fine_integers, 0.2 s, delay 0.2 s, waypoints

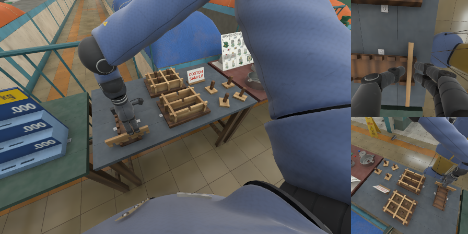R 503 155 106, 1 0 -100, -96 -29 -1, 20, tips 0 -22 176, 15 21 178, -15 21 178. Base. Camera 132 -13 597, 63 -9 -77, -14 -99 0
50323,15530,10625,-25224,18628,-86,2045,0,-2191,17630,1517,2101,17787,-1517,2108,17824,0,0,0

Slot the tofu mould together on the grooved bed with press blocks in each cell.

50435,15549,8768,-25219,18622,-87,1950,0,-2180,17627,1517,1956,17773,-1517,2079,17816,2,-1,-1
